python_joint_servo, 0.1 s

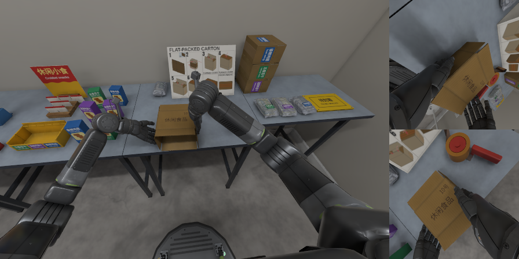R joints 58 17 -50 99 44 -96 142, 529 8 941, 22 76 -61, 33 -65 -69, 30, tips 55 104 74, 26 144 97, 4 153 102, -18 145 98, -39 122 86. L joints 36 29 -26 94 71 -72 115, 537 83 909, 14 -98 -11, -33 -15 93, 30, tips 55 -104 74, 27 -144 97, 5 -153 101, -17 -145 97, -40 -123 85. Torso joints 285. Base. Head -6 46. Camera 95 -8 1373, 66 -7 -75, -11 -99 1
right.servo_j([1.005, 0.293, -0.874, 1.725, 0.762, -1.672, 2.470])
right.gripper.move(0.030)
right.move_thumb(0.055, 0.104, 0.074)
right.move_index(0.026, 0.144, 0.097)
right.move_middle(0.004, 0.153, 0.102)
right.move_ring(-0.018, 0.145, 0.098)
right.move_little(-0.039, 0.122, 0.086)
left.servo_j([0.623, 0.504, -0.455, 1.638, 1.237, -1.253, 1.999])
left.gripper.move(0.030)
left.move_thumb(0.055, -0.104, 0.074)
left.move_index(0.027, -0.144, 0.097)
left.move_middle(0.005, -0.153, 0.101)
left.move_ring(-0.017, -0.145, 0.097)
left.move_little(-0.040, -0.123, 0.085)
torso.move(0.285)
base.move(0.000, 0.000, 0.000)
head.move(-0.106, 0.801)

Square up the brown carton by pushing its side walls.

right.servo_j([1.019, 0.252, -0.909, 1.689, 0.746, -1.649, 2.498])
right.gripper.move(0.031)
right.move_index(0.026, 0.145, 0.093)
right.move_little(-0.040, 0.124, 0.083)
left.servo_j([0.524, 0.506, -0.367, 1.634, 1.350, -1.162, 1.891])
left.gripper.move(0.029)
left.move_thumb(0.056, -0.104, 0.074)
left.move_middle(0.003, -0.152, 0.103)
left.move_ring(-0.017, -0.144, 0.098)
